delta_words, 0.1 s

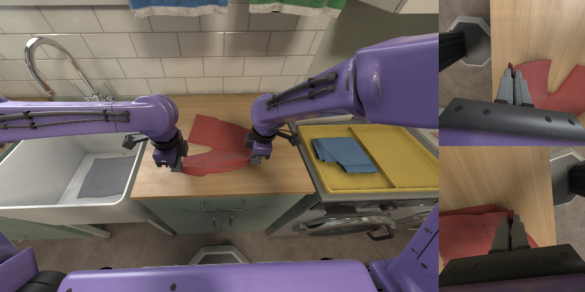R 123 458 300, 0 100 0, -8 0 -100, 8. L -131 424 251, 0 100 0, 7 0 100, 6. Base. Head -2 52. Camera 564, 0 79 62, 100 0 0

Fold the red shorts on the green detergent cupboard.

R left 2 up 18 near 16 tipaway 0 close 1 L up 33 near 15 tipaway 0 open 1 B500500500
